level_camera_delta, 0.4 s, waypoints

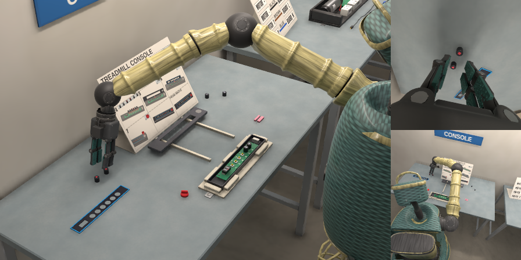R -316 1104 1410, -14 95 -28, 89 0 -46, 35. Base. Camera 1171, 0 57 82, 100 0 0

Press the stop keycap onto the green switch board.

R499535500511502494500 B500500500
